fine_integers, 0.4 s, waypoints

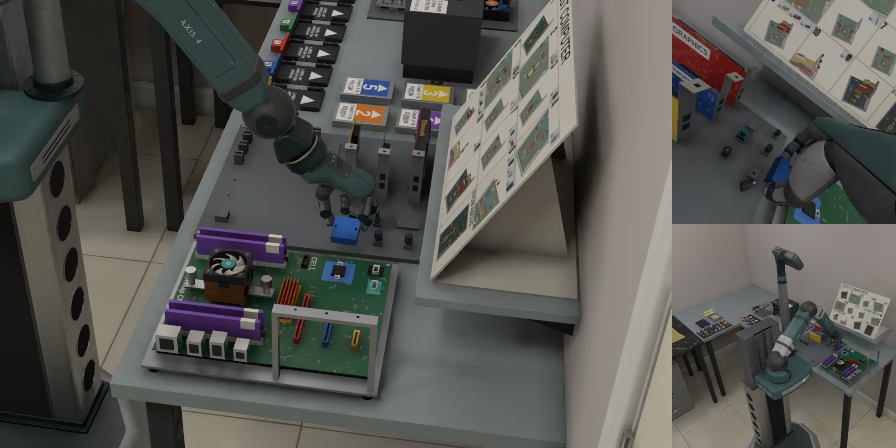R -48 628 55, -12 0 -99, 2 100 0, 22, tips 15 20 124, 15 71 126, 6 43 66. Base. Camera 1254 803 1040, -79 -12 -60, -16 99 2
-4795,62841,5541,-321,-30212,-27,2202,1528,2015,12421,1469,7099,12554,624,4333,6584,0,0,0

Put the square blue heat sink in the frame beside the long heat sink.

-4793,62803,7469,-352,-30242,-27,785,1492,2661,12329,1552,6460,12453,621,4334,6573,-45,0,0
